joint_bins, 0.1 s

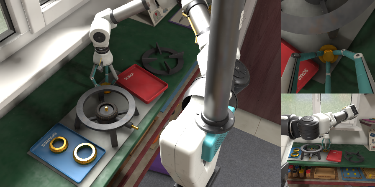R joints -60 134 45 90 -73 63 -147, 580 -259 29, -1 0 -100, 100 3 -1, 30, tips 0 -21 199, 20 11 199, -18 10 199. Torso joints 246. Base. Camera -58 433 966, 37 -58 -73, -83 -56 2

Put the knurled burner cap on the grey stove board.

128 128 128 128 128 128 128 22 128 128 128 128 128 128 128 128 128 128 128 128 128
